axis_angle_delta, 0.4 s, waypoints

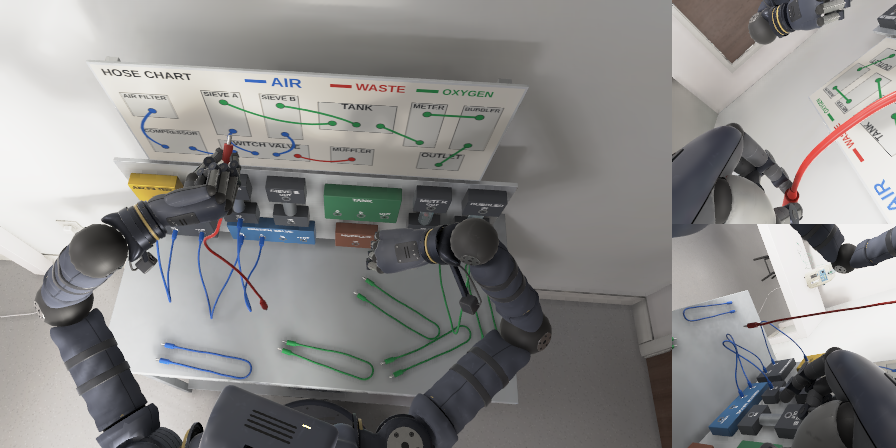R 407 -225 545, 42 7 -90, -17 99 0, 26, tips 15 19 124, 15 75 125, 6 44 74, -10 40 66, -22 39 59. L 483 35 800, 94 -34 0, 34 94 -1, 1, tips 15 -34 124, 16 -56 126, 6 -45 63, -10 -43 56, -22 -42 51. Base. Camera 69 -112 1442, 42 -2 -91, -5 -100 -1

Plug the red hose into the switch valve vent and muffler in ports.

right position: 0.0 0.0 0.0; thumb: 0.0 0.0 0.0; index: 0.0 0.1 0.0; middle: 0.0 0.0 0.0; ring: 0.0 0.0 0.0; little: 0.0 0.0 0.0
left position: 0.0 0.0 0.0; gripper: 0.0; thumb: 0.6 -2.9 -1.3; index: 0.6 3.1 -1.6; middle: 0.0 0.0 0.0; ring: 0.0 0.0 0.0; little: 0.0 0.0 0.0
base: 0.0 0.0 0.0
